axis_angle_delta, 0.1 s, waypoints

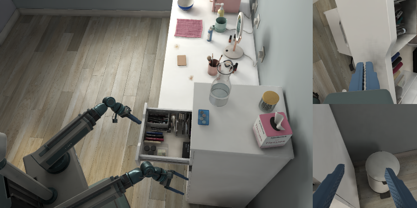R 616 -279 58, 59 -51 -62, -74 -66 -16, 67. L 573 206 37, 51 -49 -71, 51 -49 70, 3. Camera 384 -618 1470, 20 52 -83, 89 -45 -7

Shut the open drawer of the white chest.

right position: 0.0 0.0 0.0; rotation: 0.41 0.76 0.51 0.5
left position: 1.1 -0.6 0.1; rotation: -0.34 -0.72 -0.60 0.3; gripper: 0.6
